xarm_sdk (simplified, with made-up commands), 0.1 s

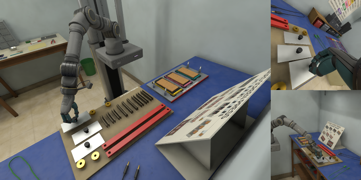R 472 -456 843, 0 0 -100, 58 -81 -1, 13, tips 13 26 104, 20 51 105, 6 52 105. Base. Camera 945 -419 1288, -64 41 -64, 60 80 -9
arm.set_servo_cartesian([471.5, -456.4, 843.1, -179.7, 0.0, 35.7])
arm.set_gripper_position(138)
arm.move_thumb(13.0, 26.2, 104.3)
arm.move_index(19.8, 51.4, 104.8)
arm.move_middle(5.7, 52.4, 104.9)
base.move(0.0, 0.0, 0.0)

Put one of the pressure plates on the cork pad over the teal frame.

arm.set_servo_cartesian([475.3, -421.4, 875.7, -179.7, 0.0, 40.2])
arm.set_gripper_position(0)
arm.move_thumb(14.0, 38.2, 101.3)
arm.move_index(19.0, 46.9, 103.3)
arm.move_middle(5.4, 46.7, 102.4)
base.move(0.0, 0.1, 0.0)
